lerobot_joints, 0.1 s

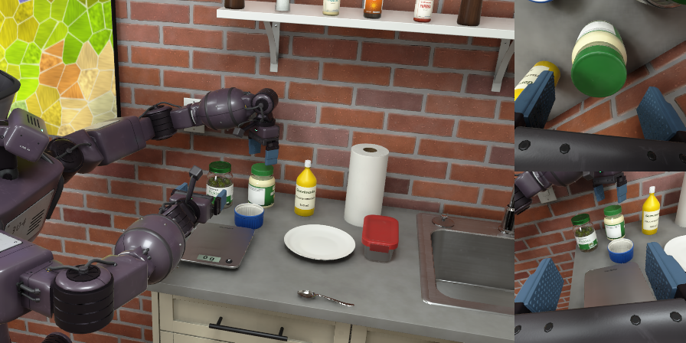R joints 107 42 -77 108 -40 -5 -50, 598 188 204, 9 100 -1, 100 -9 -1, 94. L joints 70 88 -26 73 -93 107 -135, 667 592 170, 1 0 -100, -66 75 0, 94. Torso joints 145. Camera 995 -1098 832, -18 90 -39, 98 21 4
{"right_j1.pos": 107.3, "right_j2.pos": 42.2, "right_j3.pos": -76.9, "right_j4.pos": 107.9, "right_j5.pos": -40.1, "right_j6.pos": -5.2, "right_j7.pos": -50.3, "right_grip.pos": 100, "left_j1.pos": 69.9, "left_j2.pos": 88.4, "left_j3.pos": -26.5, "left_j4.pos": 73.2, "left_j5.pos": -92.8, "left_j6.pos": 106.6, "left_j7.pos": -135.5, "left_grip.pos": 100, "t1.pos": 145.0}

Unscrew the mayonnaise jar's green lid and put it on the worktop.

{"right_j1.pos": 107.3, "right_j2.pos": 42.2, "right_j3.pos": -77.0, "right_j4.pos": 108.0, "right_j5.pos": -40.1, "right_j6.pos": -5.3, "right_j7.pos": -50.3, "right_grip.pos": 100, "left_j1.pos": 69.4, "left_j2.pos": 88.3, "left_j3.pos": -26.5, "left_j4.pos": 73.4, "left_j5.pos": -92.8, "left_j6.pos": 106.1, "left_j7.pos": -135.3, "left_grip.pos": 100, "t1.pos": 144.9}
